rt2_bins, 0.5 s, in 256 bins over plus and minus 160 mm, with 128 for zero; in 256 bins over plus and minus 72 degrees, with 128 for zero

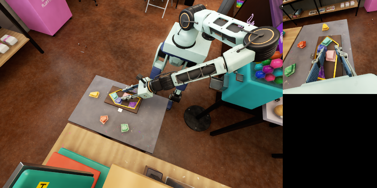R 479 -191 44, 26 -73 -63, -94 -34 0, 40. Base. Camera 757 26 745, -41 -17 -90, -42 91 2

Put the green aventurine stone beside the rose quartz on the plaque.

0 142 135 150 128 128 139 155 128 128 128
